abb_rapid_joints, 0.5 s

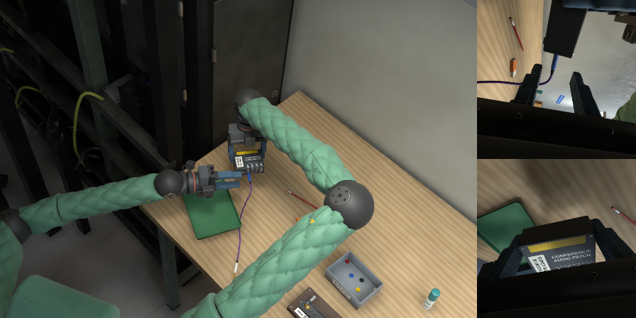R joints -30 126 23 100 122 -83 21, 698 -522 138, -17 0 -98, 1 -100 0, 90. L joints 71 2 -76 99 -117 21 -81, 610 -475 140, 1 -100 -9, 0 -9 100, 40. Torso joints 476. Camera -439 -252 1665, 59 -13 -80, -16 -99 4
T_ROB_R: MoveAbsJ [-29.8,126.1,22.5,100.4,122.4,-82.7,21.2], vmax, fine, tool0;
T_ROB_R: g_MoveTo 89.6;
T_ROB_L: MoveAbsJ [71.3,1.6,-75.8,99.0,-116.5,20.8,-81.3], vmax, fine, tool0;
T_ROB_L: g_MoveTo 40.0;
Set_torso [475.5];

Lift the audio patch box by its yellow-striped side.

T_ROB_R: MoveAbsJ [-29.9,126.1,22.5,100.3,122.5,-82.9,21.2], vmax, fine, tool0;
T_ROB_R: g_MoveTo 79.6;
T_ROB_L: MoveAbsJ [71.3,1.5,-75.9,98.6,-116.4,20.6,-81.6], vmax, fine, tool0;
